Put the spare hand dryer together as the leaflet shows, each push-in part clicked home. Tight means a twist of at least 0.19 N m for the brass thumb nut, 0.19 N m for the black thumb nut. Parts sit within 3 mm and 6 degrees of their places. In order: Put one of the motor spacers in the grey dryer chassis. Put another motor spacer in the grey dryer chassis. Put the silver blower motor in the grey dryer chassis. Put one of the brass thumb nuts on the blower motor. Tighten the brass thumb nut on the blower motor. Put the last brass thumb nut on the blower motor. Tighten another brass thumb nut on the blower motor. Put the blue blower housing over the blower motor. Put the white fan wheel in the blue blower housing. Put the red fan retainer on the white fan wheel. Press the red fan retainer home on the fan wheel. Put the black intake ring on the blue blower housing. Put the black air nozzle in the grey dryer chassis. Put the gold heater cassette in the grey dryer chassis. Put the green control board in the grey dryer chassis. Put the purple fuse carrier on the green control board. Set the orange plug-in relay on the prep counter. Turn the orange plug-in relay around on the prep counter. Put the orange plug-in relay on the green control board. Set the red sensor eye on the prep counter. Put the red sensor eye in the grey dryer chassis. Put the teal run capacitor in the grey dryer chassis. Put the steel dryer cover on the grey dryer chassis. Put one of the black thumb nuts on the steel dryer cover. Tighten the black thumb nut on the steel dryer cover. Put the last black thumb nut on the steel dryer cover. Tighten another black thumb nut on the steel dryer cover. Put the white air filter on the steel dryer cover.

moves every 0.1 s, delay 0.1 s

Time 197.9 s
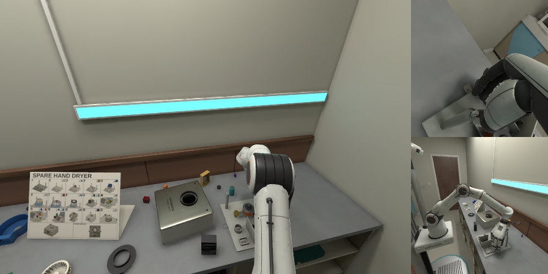C528 R577684400500600500566500425032t525539677i533592678m509593678r486557594l470555584e539570331

R504499490t494510498
R503500489
R501500489t493515496
R500500488t492518496
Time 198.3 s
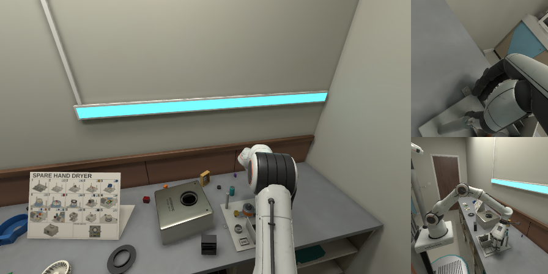C528 R578684398500600501566501425038t526533678i533592678m509593678r486557594l470555584e540569329

R499500487t490520495
R498500486t488523494
R497501486t486526493
R495501485t484529492
